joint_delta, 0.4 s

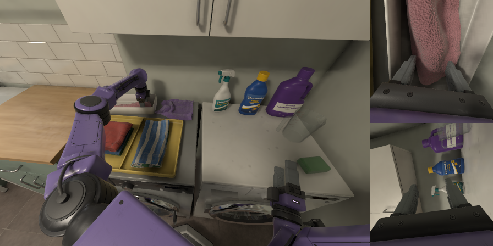R joints 125 18 21 143 -146 -137 111, 463 -133 150, 97 19 17, 17 4 -99, 59. L joints 95 59 71 44 -58 -91 -47, 564 633 31, 6 14 -99, 85 52 12, 64. Torso joints 706. Base. Head 32 46. Camera 119 43 573, 59 37 -72, 53 -85 0

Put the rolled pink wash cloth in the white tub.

L566531485559477454545503
